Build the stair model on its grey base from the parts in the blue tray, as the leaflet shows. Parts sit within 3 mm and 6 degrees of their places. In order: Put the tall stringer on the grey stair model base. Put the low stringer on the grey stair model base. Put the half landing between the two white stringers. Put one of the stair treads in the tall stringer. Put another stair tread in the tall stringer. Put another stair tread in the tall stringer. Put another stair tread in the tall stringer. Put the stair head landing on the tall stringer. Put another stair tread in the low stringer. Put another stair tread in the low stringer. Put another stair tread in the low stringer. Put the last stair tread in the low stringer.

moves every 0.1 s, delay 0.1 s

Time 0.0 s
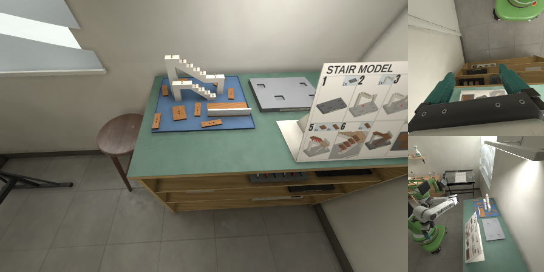C553 R640534242512599489401511490094e565505286 E508554

hold
E490498
E465493
E434488
E413484
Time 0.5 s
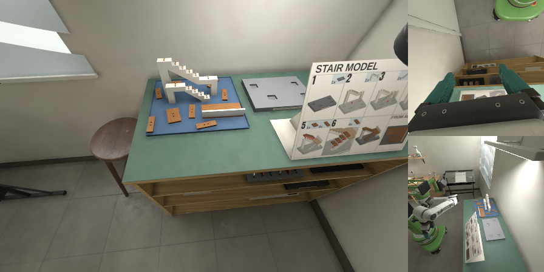C552 R638534258513599490403511478094e558505293 E501552

E413484
E435488
hold
hold
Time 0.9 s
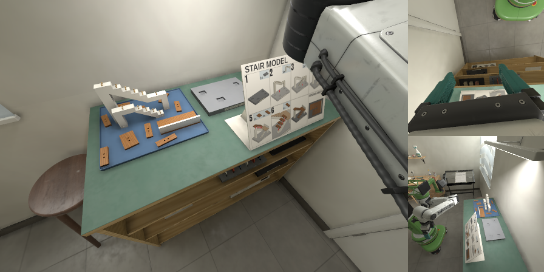C549 R623535298516599495414511449094e537506307 E483549

hold
hold
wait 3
R500498500
R500494500e500494500
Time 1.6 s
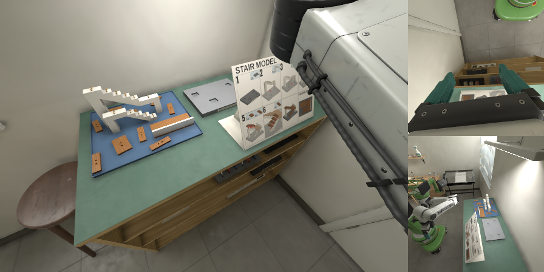C548 R622535300516599495415511448094e535506308 E482549

R500487500e500487500
R500481499e500481500
R500477499e500478500
R500472500e501475500
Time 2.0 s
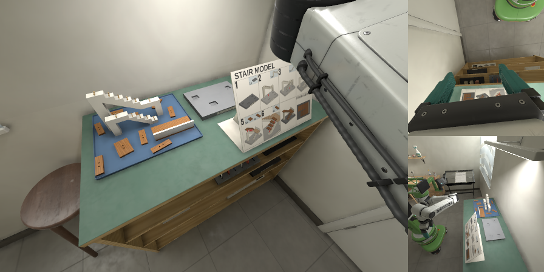C548 R622535300516599495415511448094e535506307 E482549

R500473500e501475500
R500475500e500476500
R500477499e500477500
R500477500e500477500
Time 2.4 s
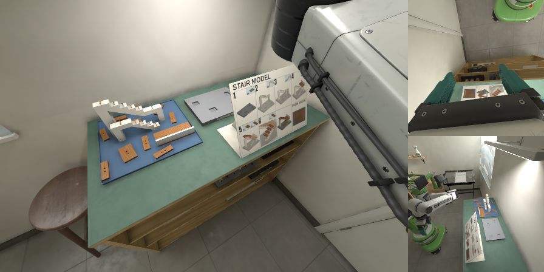C548 R622534300516599495415511448094e535505307 E482549

R500476500e500476500
R500476500e500476500
R500476499e500477500
R500478499e500478500
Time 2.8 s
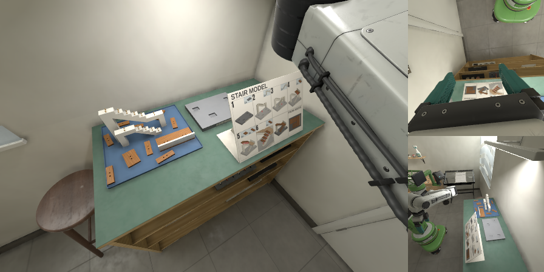C548 R622534300516599495415511448094e535505307 E482549

R500478500e500478500
R500477500e500478500
R500479500e500479500
R500479500e500479500
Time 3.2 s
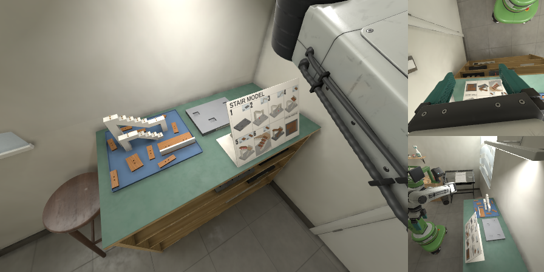C548 R622534300516599495415511448094e536505307 E482549

R500481500e500480500
R500485500e499483501
R500492499e499491501
Re500496500
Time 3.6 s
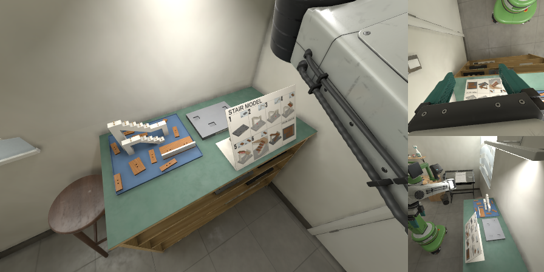C548 R622536300516599495415511448094e535507308 E482549

R500500500
hold
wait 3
R501499500500501500500
R502499500501502499500
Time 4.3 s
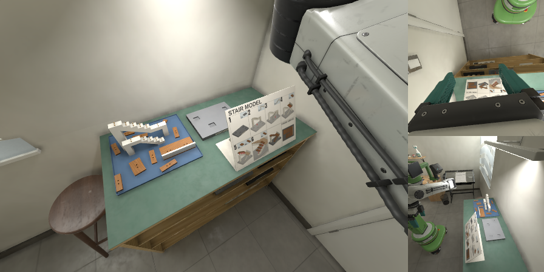C548 R622535300516599495415511448094e535506308 E482549

R502500499502503499500
R502500499502504499500
R503499500502506499500
R504499500503507498500
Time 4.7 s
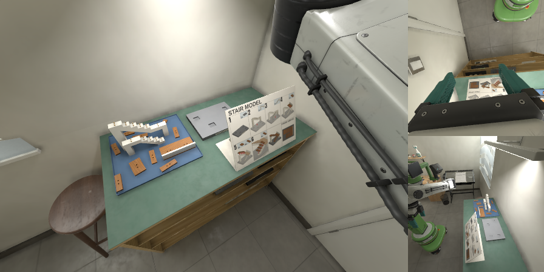C548 R623536300517599497413513453094e536507308 E482549

R504499500503507498500
R505499499504508498500e502505502
R506499499505510497500e504508503
R507499499505511497500e504508503
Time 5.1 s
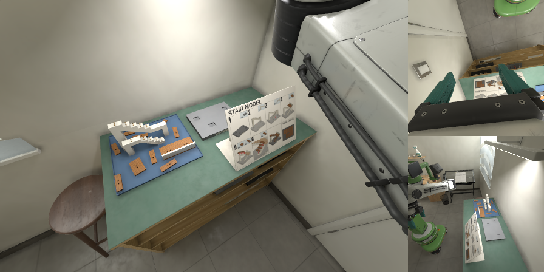C548 R625535300520598500409518464094e537509309 E482549

R507499500505512497500e504506502
R508498500506513497500e505506502
R508498500507513496500e505507502
R509497500508514496500e505510503
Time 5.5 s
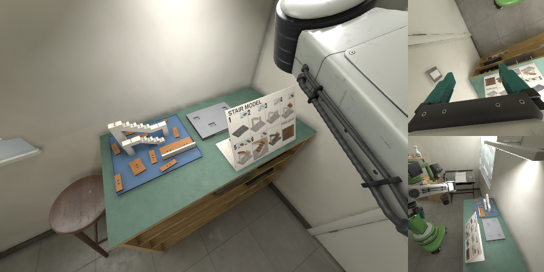C548 R628535300524597504405525483094e539512309 E482549

R509497500508515496500e506510503
R510497500509516496500e506508502
R511496500510516496500e506507502
R511495499511517496500e507511503
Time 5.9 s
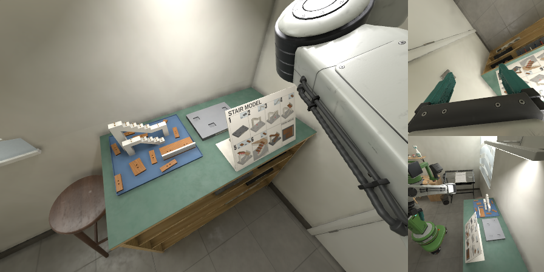C548 R631534300531595508405530504094e541515310 E482549

R512495500511517496500e507512503
R512495500512518495500e507512502
R513493501513518495500e507512502
R513491500514518495500e508512502
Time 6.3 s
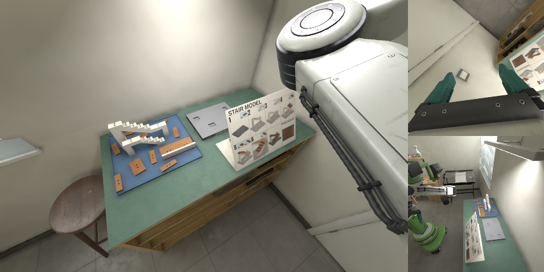C548 R637532300541590516413533537094e544520312 E482549

R513491500515519496500e508512502
R513491501516519496500e508514502
R513490502517518496500e509516502
R513489502518518496500e511516502
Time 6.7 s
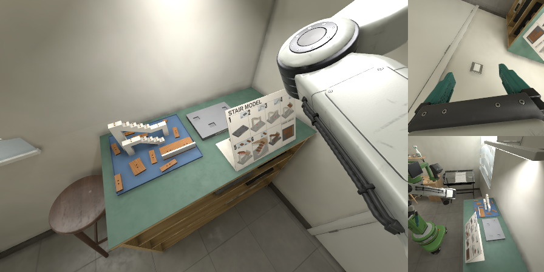C548 R642528301552583522429527565094e548526312 E482549

R512487502519517496500e510515501
R512486502520517496500e509516501
R511484502521517496500e511517500
R510484503522516496500e511517499
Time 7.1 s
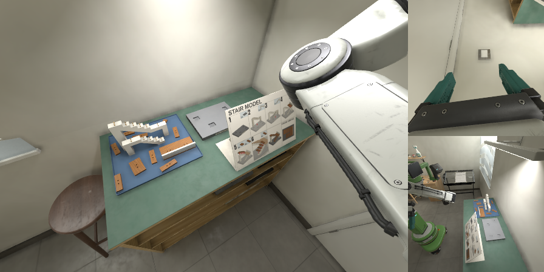C548 R647523302561574529447512584094e552530313 E482549

R510484504523514497500e510518500
R509483505524513497500e510517499
R507482505524513497500e510519498
R505481506525511498500e510519498
